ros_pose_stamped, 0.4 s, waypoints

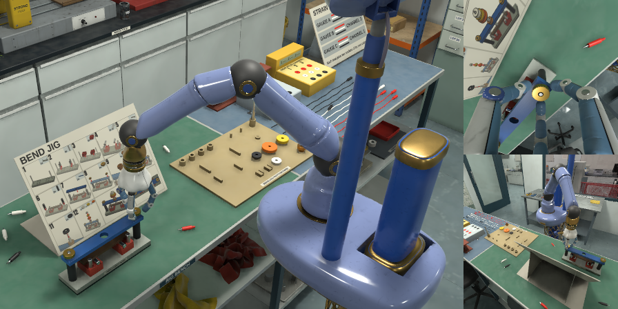R 445 370 124, 1 3 -100, -100 -10 -1, 37, tips 0 -26 147, 23 14 146, -23 13 147. Base. Camera -542 1180 1218, 51 -63 -58, -75 -66 5
pose: {position: {x: 0.4449, y: 0.3704, z: 0.1243}, orientation: {x: -0.740, y: 0.672, z: 0.006, w: 0.012}}
gripper: {position: 0.0370}
thumb: {thumb_x: 0.0000, thumb_y: -0.0259, thumb_z: 0.1469}
index: {index_x: 0.0232, index_y: 0.0135, index_z: 0.1465}
middle: {middle_x: -0.0231, middle_y: 0.0135, middle_z: 0.1468}
base: {forward: 0.0000, left: 0.0000, turn_left: 0.000}

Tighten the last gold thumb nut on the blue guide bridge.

pose: {position: {x: 0.4448, y: 0.3705, z: 0.1242}, orientation: {x: -0.736, y: 0.676, z: 0.006, w: 0.012}}
gripper: {position: 0.0135}
thumb: {thumb_x: 0.0000, thumb_y: -0.0143, thumb_z: 0.1440}
index: {index_x: 0.0126, index_y: 0.0071, index_z: 0.1435}
middle: {middle_x: -0.0113, middle_y: 0.0064, middle_z: 0.1431}
